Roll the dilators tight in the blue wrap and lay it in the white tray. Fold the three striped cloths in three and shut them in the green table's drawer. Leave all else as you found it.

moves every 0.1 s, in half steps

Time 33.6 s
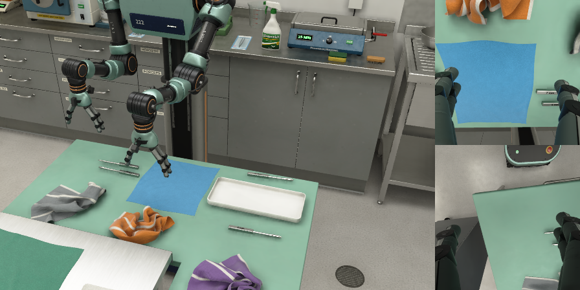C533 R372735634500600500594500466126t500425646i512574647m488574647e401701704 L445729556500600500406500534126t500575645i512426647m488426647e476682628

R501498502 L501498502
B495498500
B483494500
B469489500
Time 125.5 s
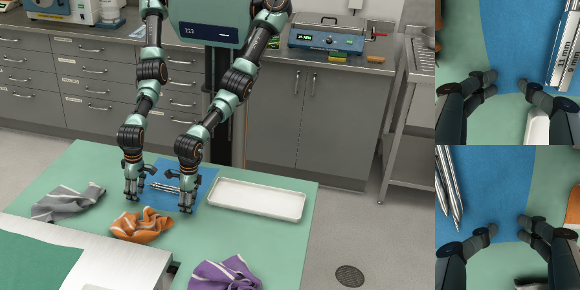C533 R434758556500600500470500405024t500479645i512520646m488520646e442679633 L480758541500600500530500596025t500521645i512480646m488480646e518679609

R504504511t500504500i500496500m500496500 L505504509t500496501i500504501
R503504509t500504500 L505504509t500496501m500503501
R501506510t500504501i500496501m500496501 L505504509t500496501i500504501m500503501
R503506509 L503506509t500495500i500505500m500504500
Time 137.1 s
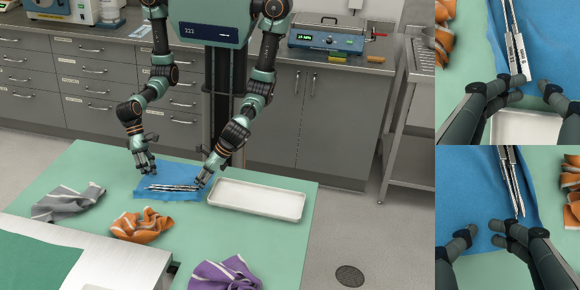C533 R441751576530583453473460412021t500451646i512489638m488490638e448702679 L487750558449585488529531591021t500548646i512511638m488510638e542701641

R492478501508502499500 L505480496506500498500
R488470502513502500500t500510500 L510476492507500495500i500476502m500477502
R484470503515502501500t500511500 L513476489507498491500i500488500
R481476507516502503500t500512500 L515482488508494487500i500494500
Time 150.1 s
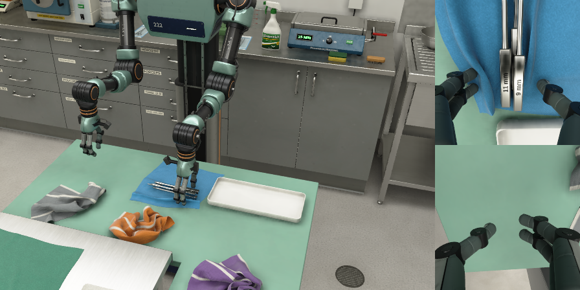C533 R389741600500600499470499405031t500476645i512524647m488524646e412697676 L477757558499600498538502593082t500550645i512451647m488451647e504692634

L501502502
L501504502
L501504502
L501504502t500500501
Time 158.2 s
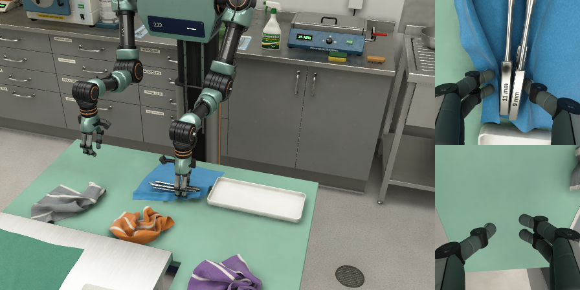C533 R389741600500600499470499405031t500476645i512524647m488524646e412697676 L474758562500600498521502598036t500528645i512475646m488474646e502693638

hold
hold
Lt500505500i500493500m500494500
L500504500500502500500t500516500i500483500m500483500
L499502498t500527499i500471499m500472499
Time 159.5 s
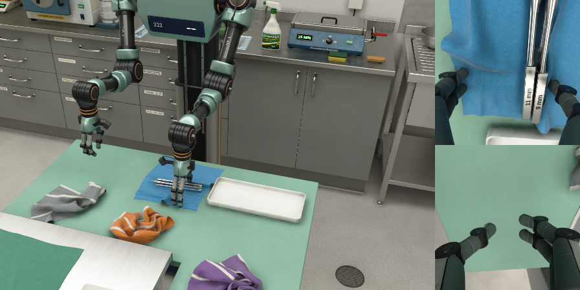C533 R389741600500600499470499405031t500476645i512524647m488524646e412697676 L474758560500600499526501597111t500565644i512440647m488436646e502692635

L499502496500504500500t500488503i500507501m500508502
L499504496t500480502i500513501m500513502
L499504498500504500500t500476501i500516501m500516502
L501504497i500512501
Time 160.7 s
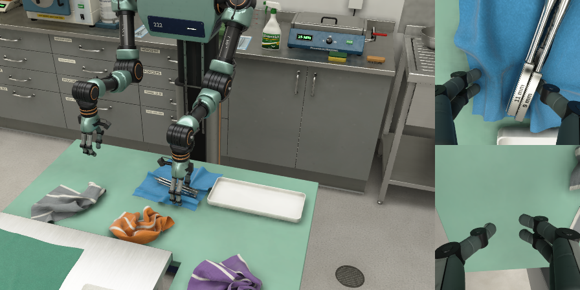C533 R389741600500600499470499405031t500476645i512524647m488524646e412697676 L473758558500600499532501595073t500545645i512457646m488454647e501690632

hold
hold
hold
L501498502
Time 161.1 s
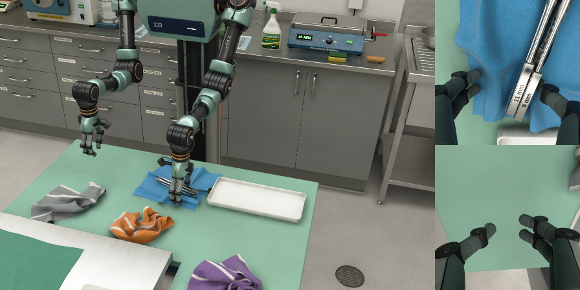C533 R389741600500600499470499405031t500476645i512524647m488524646e412697676 L473758558500600499532501595072t500545646i512457647m488454647e501690632

L501496502t500499500i500499500
L501490502t500501500i500498500
L501486502
L501482502i500498500
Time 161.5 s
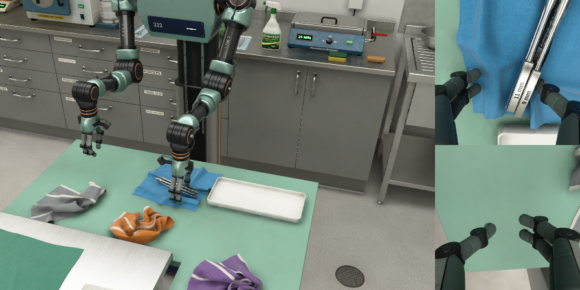C533 R389741600500600499470499405031t500476645i512524647m488524646e412697676 L473756557500600499532501595073t500546646i512456647m488455647e501690632

L501484502
L501486502
L501490502
hold
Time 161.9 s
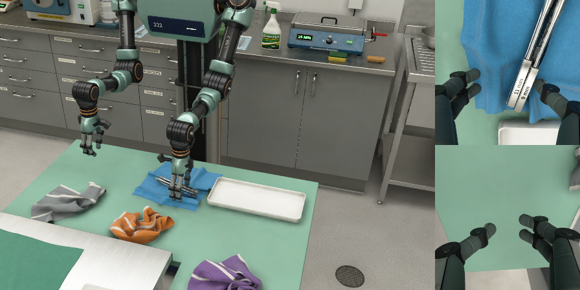C533 R389741600500600499470499405031t500476645i512524647m488524646e412697676 L473754557500600499532501595074t500546646i512455647m488455647e501690633

hold
L503498503500502500500t500504500i500496500m500496500
L506498504500504500500t500505500i500495500m500495500
L508498506500504500500
L511498507498506501500
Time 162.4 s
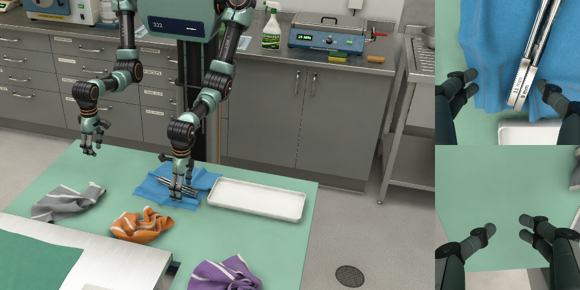C533 R389741600500600499470499405031t500476645i512524647m488524646e412697676 L474754558500600499534501594082t500550646i512451647m488451647e502691633

L511498507498508501500
L511498507500508500500
L508498506
L506498504500502500500
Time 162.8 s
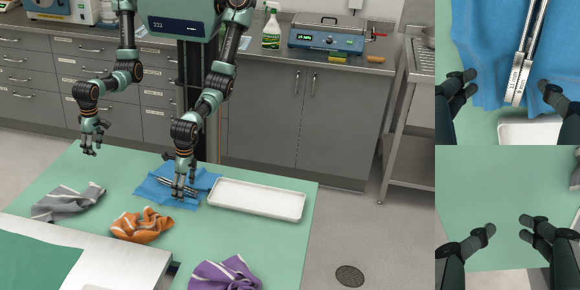C533 R389741600500600499470499405031t500476645i512524647m488524646e412697676 L475754559500600499538501592083t500551646i512451647m488450647e503692635

hold
hold
hold
L501500504t500506500i500494500m500495500
L501502504
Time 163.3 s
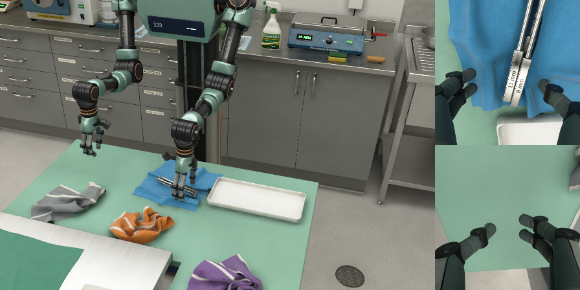C533 R389741600500600499470499405031t500476645i512524647m488524646e412697676 L476754559500600499539501592088t500553646i512448647m488448647e504692635

L501506504
L501510504
L500510506
L500510506
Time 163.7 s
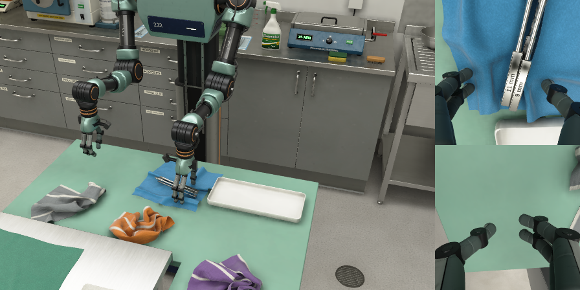C533 R389741600500600499470499405031t500476645i512524647m488524646e412697676 L476757560500600499539501592094t500556646i512445647m488446647e504692635

L499506504
L501504504
hold
hold
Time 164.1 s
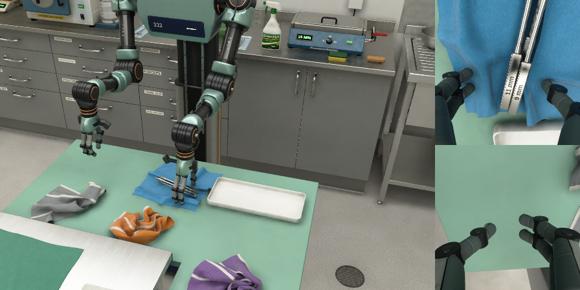C533 R389741600500600499470499405031t500476645i512524647m488524646e412697676 L476758560499600499539501592094t500556646i512445647m488446647e504693636

hold
L501500502
L501502502
L501502502
L501502502
hold
L501504502t500499500
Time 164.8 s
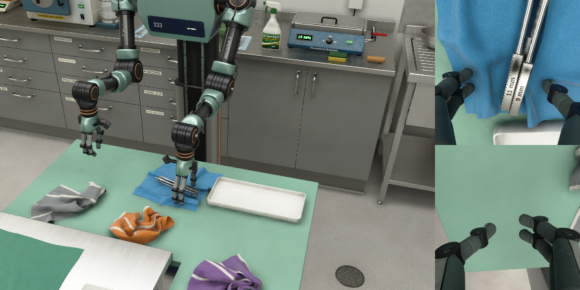C533 R389741600500600499470499405031t500476645i512524647m488524646e412697676 L476758560500600499539501592095t500557645i512445647m488446647e504693636

Lm500499500
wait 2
Lt500508500i500491500m500490499
L501502502t500518499i500484500m500482499
Lt500520499i500478498m500477498
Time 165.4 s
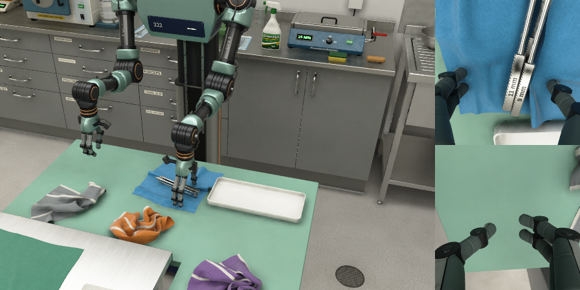C533 R389741600500600499470499405031t500476645i512524647m488524646e412697676 L476758560500600499539501592118t500568645i512434647m488433646e504692635

Li500482497m500487499
Lt500504500i500494499m500497500
Lt500497501i500502501m500503501
L501502504t500495502
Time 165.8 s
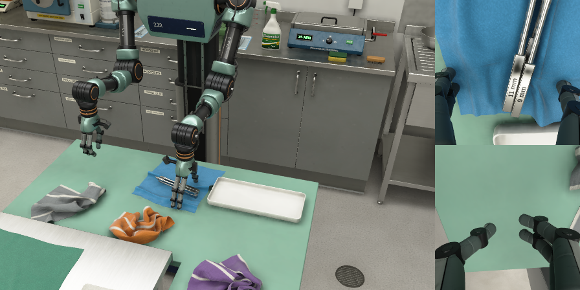C533 R389741600500600499470499405031t500476645i512524647m488524646e412697676 L476758560500600499539501592126t500577644i512423645m488425646e504692635

Lt500495502i500503501
Lt500495503i500502501m500501501
Lt500494503i500502501
Li500502501m500501501
hold
L501502502
Lt500494502
Lm500501500
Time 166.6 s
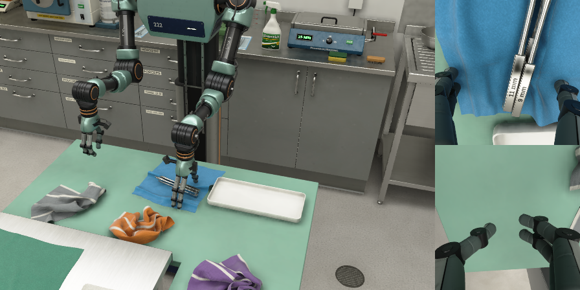C533 R389741600500600499470499405031t500476645i512524647m488524646e412697676 L476758560500600500539500592126t500574646i512426647m488426647e504692635

L500502500
Li500502501
hold
L501500502m500501500
L501502502t500497501i500501500
Lm500499500
Lm500499500
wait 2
L501498502t500497502
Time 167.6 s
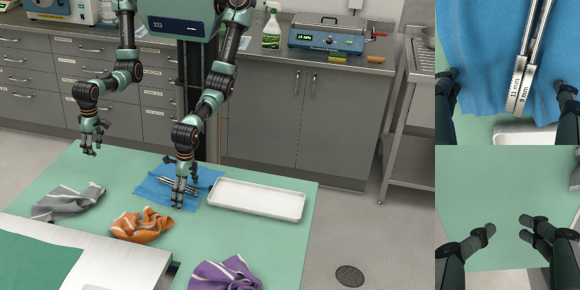C533 R389741600500600499470499405031t500476645i512524647m488524646e412697676 L476758560500600500539500592126t500573646i512427647m488426647e504692635

L501496502
L501494502i500499500
L501488502
L501486502t500499500
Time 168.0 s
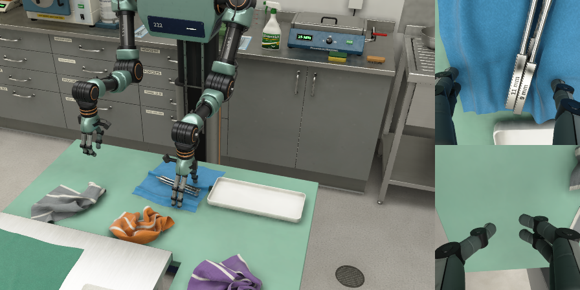C533 R389741600500600499470499405031t500476645i512524647m488524646e412697676 L476757560500600499539501592126t500571648i512426647m488426647e504693636

L501484502t500503499
L501484502t500504498
L501484502
L501488502
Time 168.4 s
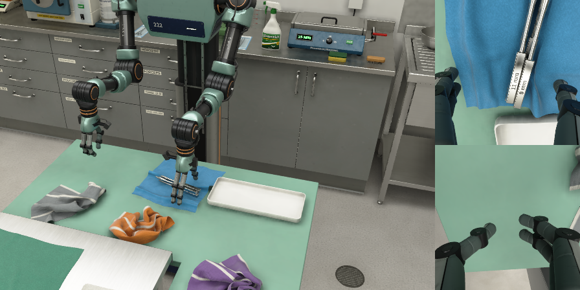C533 R389741600500600499470499405031t500476645i512524647m488524646e412697676 L476754560499600499539501592126t500574646i512426647m488426647e504693636

L501492502
hold
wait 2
Lt500492500i500509500m500508500
L499498503500502500500t500488500i500512500m500512500
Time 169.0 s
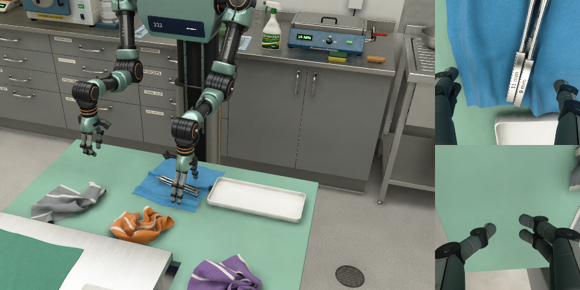C533 R389741600500600499470499405031t500476645i512524647m488524646e412697676 L476753560499600499539501592126t500573646i512428647m488428647e504693636

Li500511500m500511500
L501498504t500491499i500510499m500510499
L501498504t500493499i500510499m500511499
L500498506500502500500t500494500i500511500m500511500
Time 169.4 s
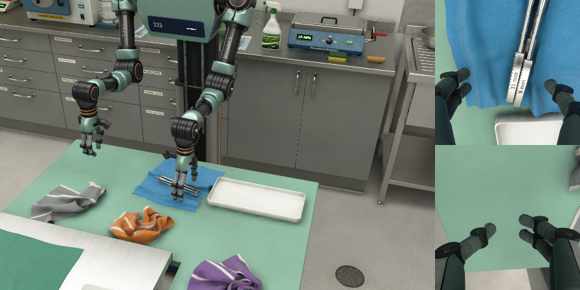C533 R389741600500600499470499405031t500476645i512524647m488524646e412697676 L476753560500600499540501592103t500561646i512441647m488441647e504693636

L500496506t500494500i500512500m500512500
L500496506t500493500i500512500m500513500
L499498504499502498500t500493500i500512500m500512500
L500498506t500492500i500512500m500512500
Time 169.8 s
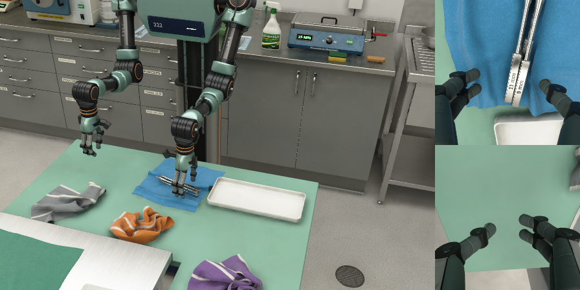C533 R389741600500600499470499405031t500476645i512524647m488524646e412697676 L476753561500600499541501591078t500552646i512457647m488457646e503693637

L500498506500502500500t500492500i500512500m500512500
L500498506500502500500t500491500i500512500m500512500
L499496504500502500500t500491500i500505500m500505500
L499496504500502500500t500490500i500505500m500505500
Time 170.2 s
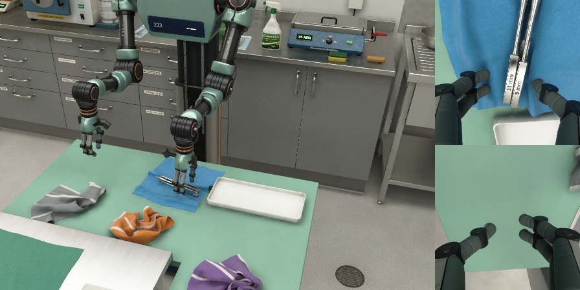C533 R389741600500600499470499405031t500476645i512524647m488524646e412697676 L476753562500600499542501591056t500542646i512469647m488470647e503693638

L500498506500502500500t500488500i500504500m500503500
L500498506500502500500t500492500i500501500m500501500
L500496506500502500500t500494499i500507499m500507499
L500496506500502500500t500497500i500501500m500501500
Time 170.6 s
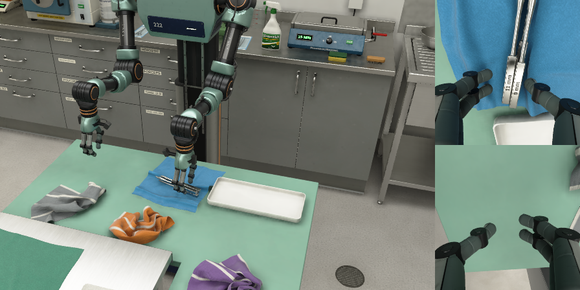C533 R389741600500600499470499405031t500476645i512524647m488524646e412697676 L476753563500600499544501590043t500532646i512472647m488472646e503694638

L500498506500502500500t500493499i500505499m500504499
L499498504500502500500t500486497i500509498m500509498
L498498505502502499500t500499500i500499500m500499500
L498498507502502499500
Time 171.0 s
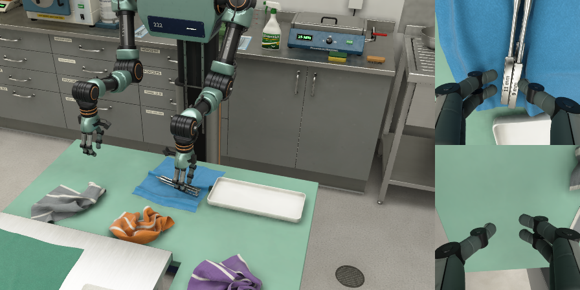C533 R389741600500600499470499405031t500476645i512524647m488524646e412697676 L475753564500600500545500589026t500522644i512479645m488479645e503694639

L500496506500502500500
L500496506m500497501
L500498506500502500500
hold
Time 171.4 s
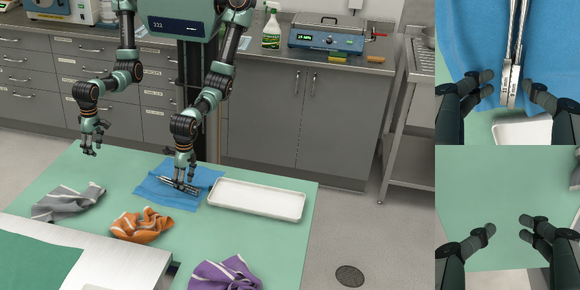C533 R389741600500600499470499405031t500476645i512524647m488524646e412697676 L475752565501600500546500589037t500528645i512474646m488473647e502694640

L499498504500502500500
hold
hold
hold
hold
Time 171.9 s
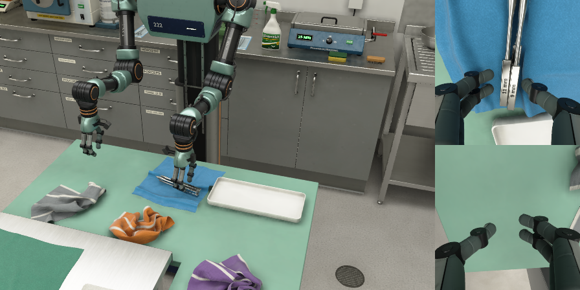C533 R389741600500600499470499405031t500476645i512524647m488524646e412697676 L475753565501600500547500588038t500528645i512474646m488473647e502694640

L501498502500502500500
L501500502
L503506503
L503510503500502500500
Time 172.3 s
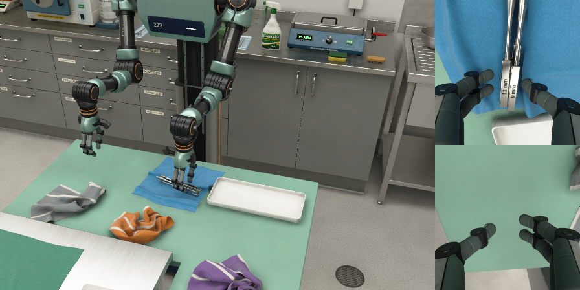C533 R389741600500600499470499405031t500476645i512524647m488524646e412697676 L475754565501600500548500588038t500528645i512474646m488473647e502694640

L501510504
L501510502499502503500
L501510502499502503500
L501510504500502500500
